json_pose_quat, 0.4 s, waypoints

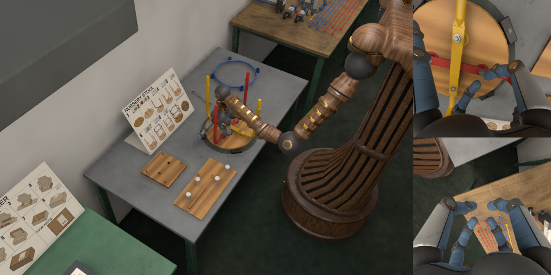R 539 -487 388, 0 0 -100, 43 -90 0, 40, tips 0 -30 179, 30 0 179, 0 30 179, -29 0 178. L 613 416 67, -5 -2 -100, -84 53 3, 15, tips 0 18 163, 146 0 158, 0 -17 163, -146 0 158. Base. Camera -42 1617 1579, 35 -55 -75, -84 -54 1
{"right": {"position": [0.539, -0.487, 0.388], "rotation": [0.001, -0.975, -0.221, 0.000], "gripper": 0.040, "thumb": [0.000, -0.030, 0.179], "index": [0.030, 0.000, 0.179], "middle": [0.000, 0.030, 0.179], "ring": [-0.029, 0.000, 0.178]}, "left": {"position": [0.613, 0.416, 0.067], "rotation": [0.028, 0.482, -0.876, -0.003], "gripper": 0.015, "thumb": [0.000, 0.018, 0.163], "index": [0.146, 0.000, 0.158], "middle": [0.000, -0.017, 0.163], "ring": [-0.146, 0.000, 0.158]}, "base": [0.000, 0.000, 0.000]}

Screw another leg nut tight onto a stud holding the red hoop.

{"right": {"middle": [0.000, 0.030, 0.178]}, "left": {"position": [0.614, 0.416, 0.039], "rotation": [0.067, 0.516, -0.854, -0.006], "gripper": 0.016, "index": [0.146, 0.000, 0.157]}}
